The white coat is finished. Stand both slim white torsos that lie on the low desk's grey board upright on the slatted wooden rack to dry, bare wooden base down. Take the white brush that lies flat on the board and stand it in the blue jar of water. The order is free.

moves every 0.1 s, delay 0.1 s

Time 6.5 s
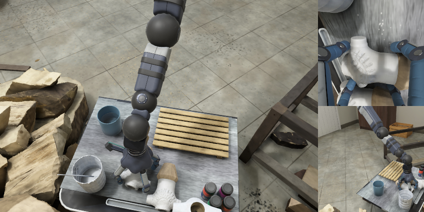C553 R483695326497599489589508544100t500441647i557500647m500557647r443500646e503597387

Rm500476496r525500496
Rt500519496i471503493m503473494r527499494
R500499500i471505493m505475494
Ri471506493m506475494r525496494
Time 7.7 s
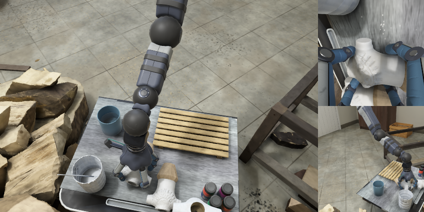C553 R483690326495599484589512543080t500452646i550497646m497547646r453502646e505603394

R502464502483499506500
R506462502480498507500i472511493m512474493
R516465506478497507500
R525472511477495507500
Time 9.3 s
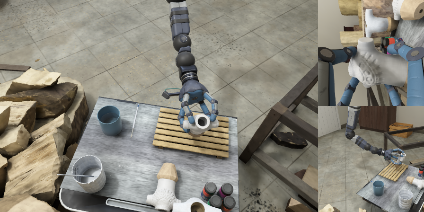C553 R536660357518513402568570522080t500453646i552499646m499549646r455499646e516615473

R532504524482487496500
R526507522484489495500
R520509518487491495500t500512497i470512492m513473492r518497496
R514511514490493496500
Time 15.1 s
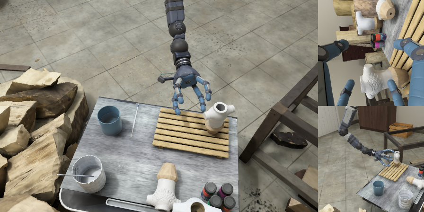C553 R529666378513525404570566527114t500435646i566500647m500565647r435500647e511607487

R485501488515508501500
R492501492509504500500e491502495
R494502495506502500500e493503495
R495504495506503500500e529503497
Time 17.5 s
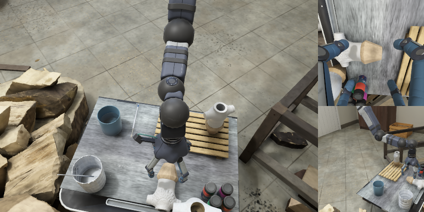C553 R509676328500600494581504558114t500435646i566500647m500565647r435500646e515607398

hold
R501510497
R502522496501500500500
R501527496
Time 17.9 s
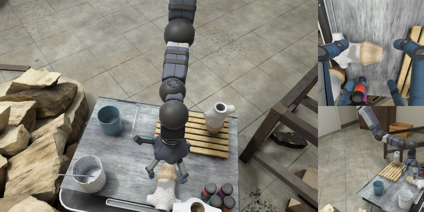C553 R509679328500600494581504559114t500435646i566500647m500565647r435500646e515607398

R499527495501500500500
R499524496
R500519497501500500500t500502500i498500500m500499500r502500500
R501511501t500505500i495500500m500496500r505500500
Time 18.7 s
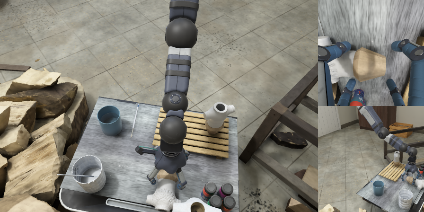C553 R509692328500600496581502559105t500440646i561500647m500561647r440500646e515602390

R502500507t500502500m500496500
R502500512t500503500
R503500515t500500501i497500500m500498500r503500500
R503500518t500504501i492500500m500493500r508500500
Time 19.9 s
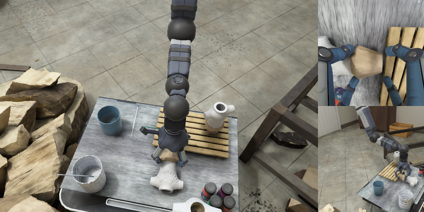C553 R512690344500600496581502559087t500446647i548500647m500550647r452500647e518614411

R498484485498500500500t500494500i510500500m500508500r491500500
R496489478497500501500t500491500i513500500m500511500r488500500
R495495471496500501500t500489500i514500500m500512500r487500500
R496500468495500500500m500509500r490500500
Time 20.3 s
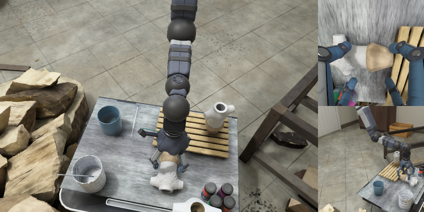C553 R511685336499600493581505559103t500439647i558500647m500558647r442500647e517612408

R495502471495500500500t500497500
R495503477495500501500t500501500
R496503482496500501500r499500500
R499502490
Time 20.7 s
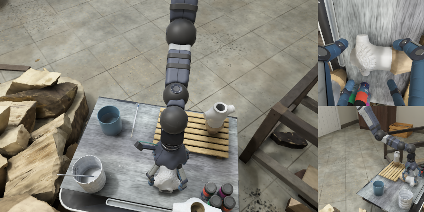C553 R509686324499599486581509558114t500434647i564500647m500564647r435500647e516607398

hold
hold
R500500501
R500501500
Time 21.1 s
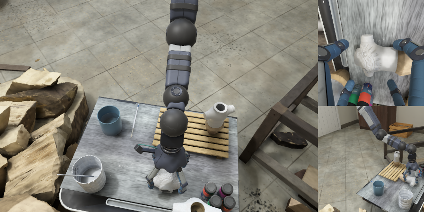C553 R509686323498599485581510558114t500435647i564500647m500565647r435500647e516606396

R499507499501499500500
R500513499502498500500
R500515498502498500500
R500515498502498500500t500502500i498500500m500499500r501500500
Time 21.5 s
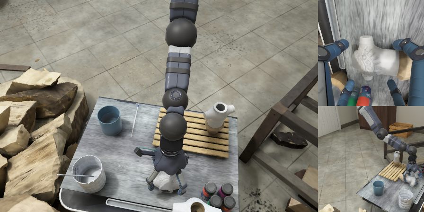C553 R508690322499599487580509560114t500435647i565500647m500565647r435500647e516604393

R499514499502498500500t500505500i495500500m500496500r505500500
R499510500t500509500i491500500m500492500r508500500
R500505500t500510500i495500500m500490500r510500500
Ri495500500m500496500r505500500
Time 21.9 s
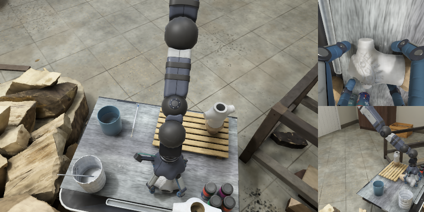C553 R508695322499599489578508562103t500441647i559500647m500560647r440500647e515598386

Rt500499500i496500500m500496500r505500500
Rt500497500i495500500m500496500r504500500
Rt500499500i495500500r505500500
Rt500503500i495500500m500495500r505500500
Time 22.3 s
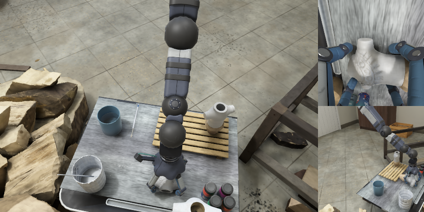C553 R508695322499599489579508561096t500443647i555500647m500554647r446500647e515598386

Ri500499500m500500499r505500500
Rt500504500i501500500r505500500
Rt500505500m501501500r501500500
Rr499500500
Rt500505499r499500500
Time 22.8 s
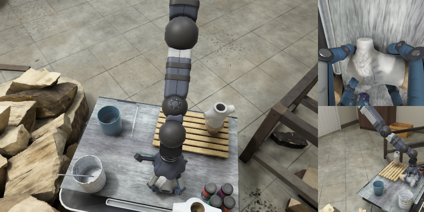C553 R508695322499599489579508561090t500447647i555499647m500554646r450500647e515598386

Rt500505500
Rt500505500
Rt500506499i490500499m500489499r510500498
Rt500512497i479500497m500477496r521500496
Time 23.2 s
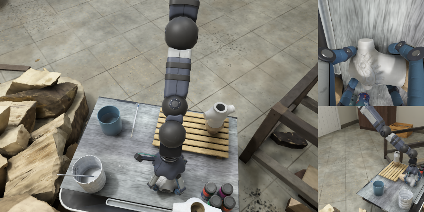C553 R508695322499599489579508561086t500453647i555500647m500555647r450500647e515598386

Rt500518495i470500494m500468493r529500493
Ri472503494m502471493r525500493
Ri472506494m505474494r522499494
Ri473508493m508476494r521497494
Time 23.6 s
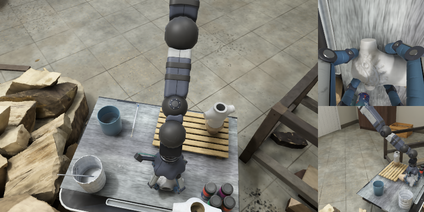C553 R508695322499599489579508561075t500457646i550495646m496548646r457502646e515598386

Ri473509493m508475494
Ri473510493m509475494r520496494
R498494503498500500500
R495487507496501500500i473511494m511475494r520495495
R491481516494503501500
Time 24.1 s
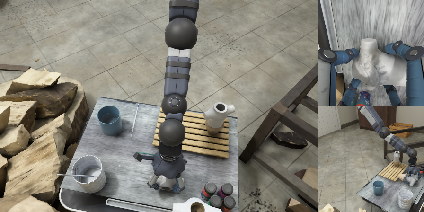C553 R508693322499599487579509561074t500458646i550496646m496548646r458501645e515601389

R488475520491504501500i474512494m512475494
R484472525489505502500
R480471532489506502500t500512497i473512494m513475494
R479471539488507502500
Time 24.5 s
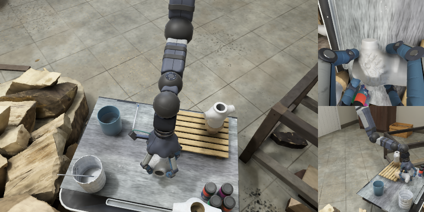C553 R502682332495596473582519554074t500459646i551497646m496549646r459500646e516614411

R480471544486508503500i472513493m514475493r518496495
R487474545483507504500
R496478544479505506500
R505483537477502507500i472513493m515475493r516496496
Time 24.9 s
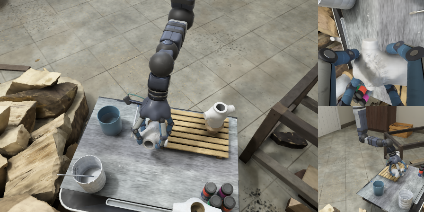C553 R495670350487587452586534539074t500459646i552498647m497549646r460500645e520620439

R513488528477499507500
R517493520477496506500
R519495516477495506500t500510498i471514493m515474493r514498496
R520497516476494505500
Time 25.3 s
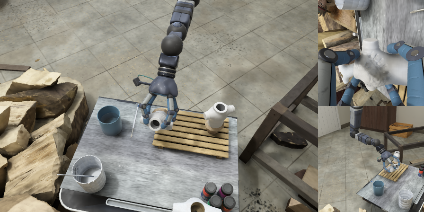C553 R500665361482564426581553526074t500460645i553498647m499550646r460499645e528616469

R519497516476494505500
R516499514482495504500t500509497e524491512
R510499509489497502500i471514492e545495490
R506496502492499500500t500508498e549498477
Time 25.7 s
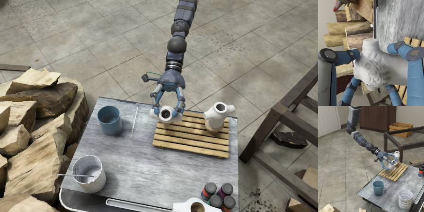C553 R507663367485539409575564515074t500460645i553499647m499551646r460499645e534610481

R505496498495500500500m514473493r513499497e528500482
R501498499e509500492
R499500500499499500500r512499497e502500498
hold
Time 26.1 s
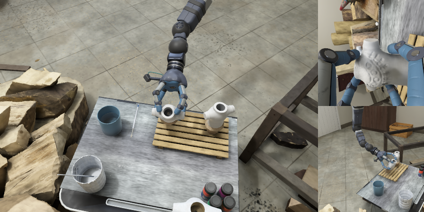C553 R509662367485533407575565511074t500460645i553499646m499551646r461499645e548609475

R501499499500500500500r512500497
Rt500507498
hold
hold
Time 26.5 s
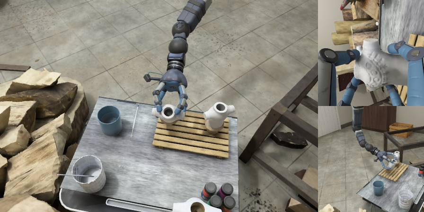C553 R509662367486533407575565511074t500460645i553499646m499551646r461500645e548609474

Rm513473493
R501500500497501500500r511501497
R502499500492502499500i471513493
R503500502489502499500e486502507
R504501505487501499500
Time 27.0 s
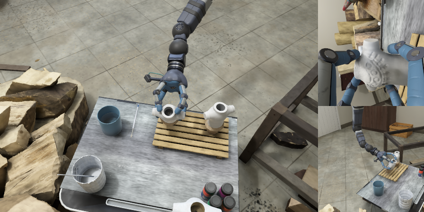C553 R509662367485528405576565507074t500460645i553499646m499551646r460500645e548610474

R504501510486500501500
R505501513486498504500r511501497
R508501513486496505500
R509500514486495506500
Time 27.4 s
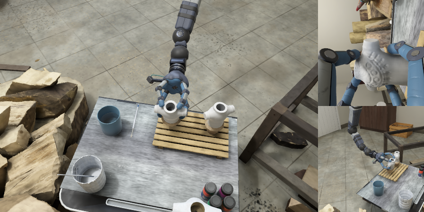C553 R512662371485508401575566494074t500460645i553499646m499551646r460500645e533611479

R508500515488496505500t501506498m512473493r510501497
R507501514491497503500
R505502510494498502500t501506499i471512493r510502498
R501501504497499501500t501506499
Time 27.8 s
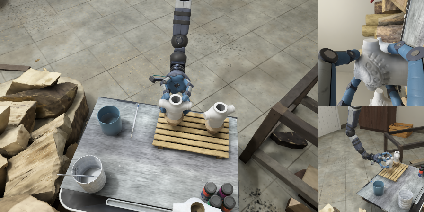C553 R515662377491489401571569487074t500460645i553499646m499551646r460500645e524613477

R500500500t501506499
Rt501506499
Rt501506498
R500501500t501506498
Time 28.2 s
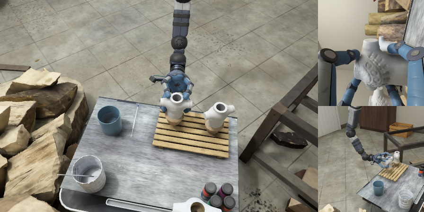C553 R516662378492487401570569485075t500460645i553499646m499551646r460501646e523614476

R499503500t501506498
R499505499499500499500t501505499
R500506499t501505499r510503498
R500505499t501505499
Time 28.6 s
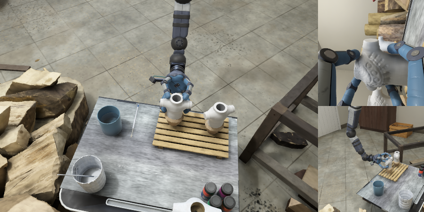C553 R516663379492486401571569485075t500460645i553499646m499551646r460501646e523614474

R500505500t501506499
R500505501500500499500t501506499
R500505500
R500504499t501505498
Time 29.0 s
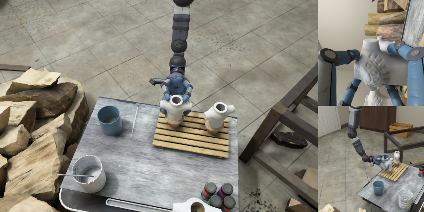C553 R516666379492486401571568485075t500461646i553499646m499551646r460501646e523615472

R500505500t501505498
R500505500t501505498r510503497
R500499500t501506499
Rt501506499
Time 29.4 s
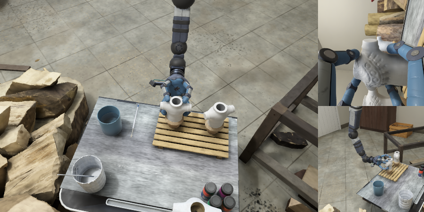C553 R516667378492485401572568484075t500459645i552498646m498550646r459501646e523616469

Rt501506499
R500500500t501506499
hold
Rt501506498
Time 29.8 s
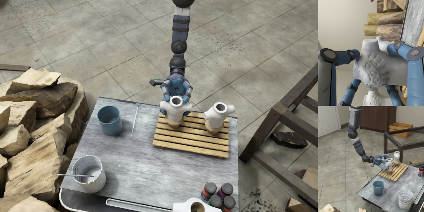C553 R516667378492486401572568485075t500460645i552498646m499551646r460502646e523616471

Rt501504499i477505496m504479496r508501498
Rt500501500i492503500m503493500r503500500
R500500500t500499500i501500500m501500500r499500500
Rm501501500
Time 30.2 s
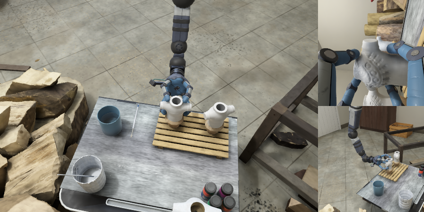C553 R516667378492486401572568485076t500459646i553498646m498552646r459501646e523616470

Rt500499500i501500500
Rt500499500i500501500m501500500r499500500
Rt500497500i502501500m501502500r497500500
Rt500491500i506502500m501507500r491500500
Rt500486501i511502500m502512500r486499501
Rt500485501i512502500m501512500r484499501
Rt500486501i511501500m501511500r485499500
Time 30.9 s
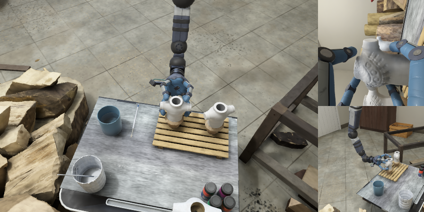C553 R516667378492486401572568485092t500451646i560499647m499559646r451501646e523616471

Rt500489500i508500500m500508500r489499500
Ri504500500m500504500
Ri501500500m500501500
Ri498500500m500498500
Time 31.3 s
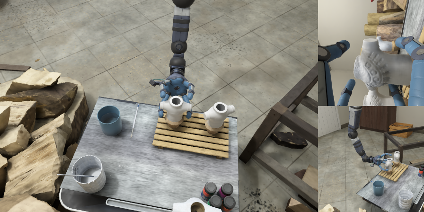C553 R516667378492486401572568485118t500436647i571500647m500570646r436500647e523616471

Ri497500500m500497500
Ri497500500m500497500
Ri497500500m500497500
R500500501i497500500
Ri497500500
hold
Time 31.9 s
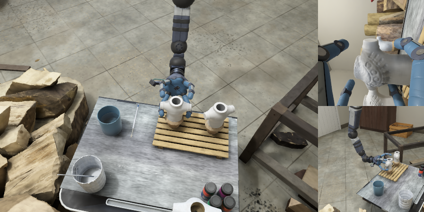C553 R516667379492486401572568485115t500435647i567500647m500566646r436500647e523616471

hold
R501501506
R501502514
R502500524
R502496530501500498500
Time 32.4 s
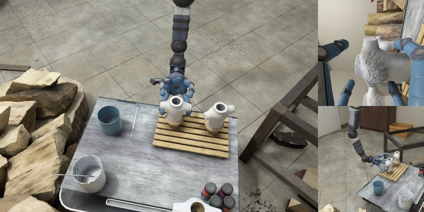C553 R516667381492486401572568485115t500435647i565500647m500566646r436500647e523615472

R498495532506502489500
R493496530511504479500
R491498522513507473500
R490500512514510470500t500501500i498500500m500498500r501500500
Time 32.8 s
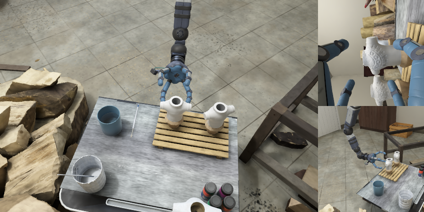C553 R515666394488497401582557488115t500435647i565500647m500566646r435500647e526608487

R489500505513512469500t500505500i495500500m500494500r505500500
R489501503513513469500t500508500i491500500m500491500r508500500
R488502503512515470500t500510500i489500500m500489500r511500500
R488502503511517470500t500509500i488500500m500488500r511500500
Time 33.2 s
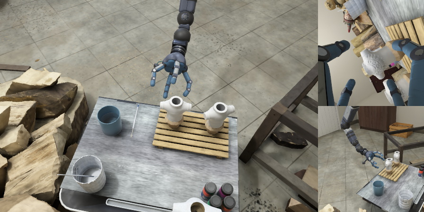C553 R510667398477525406597518481106t500439647i561500647m500561646r439500647e534599498

R489503502510518471500i488500500m500488500r512500500
R489504502510519472500t500505500i488500500m500488500r512500500
R490506503509520474500t500505500i488500500m500488500r512500500
R491506503509521475500t500508500i488500500m500488500r512500500
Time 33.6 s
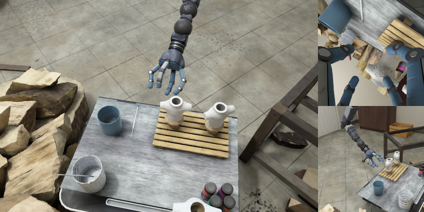C553 R505669399470551419587481455084t500448647i548500647m500548646r452500647e542595499

R491506502508521476500t500510500i488500500m500488500r512500500
R491507502508521478500t500511500i488500500m500488500r512500500
R490508503508522479500t500511500i488500500m500488500r512500500
R492507503508523479500t500511500i495500500m500495500r506500500
